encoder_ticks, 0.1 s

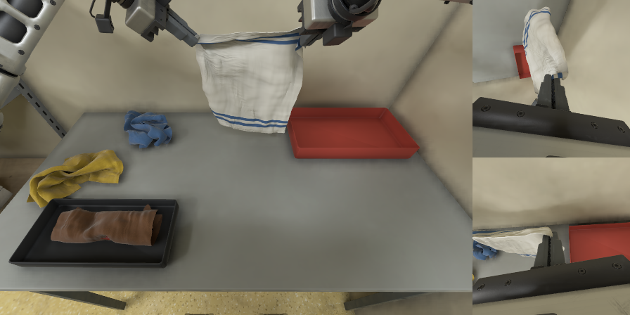R joints 114 43 -102 103 -112 60 59, 586 -151 334, 74 13 -66, 17 -99 0, 2. L joints 78 30 -47 79 84 -80 -54, 592 96 334, 36 -61 -70, 90 6 42, 3. Torso joints 417. Base. Head 0 49. Camera 119 0 487, 66 0 -75, 0 -100 0
3349,2541,882,3220,772,2730,2721,2,2934,2392,1518,2943,3009,1137,1432,3,417,0,0,2048,2047,2602

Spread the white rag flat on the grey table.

3327,2531,861,3203,751,2702,2730,0,2914,2389,1503,2940,2978,1164,1423,0,417,0,0,2048,2047,2604
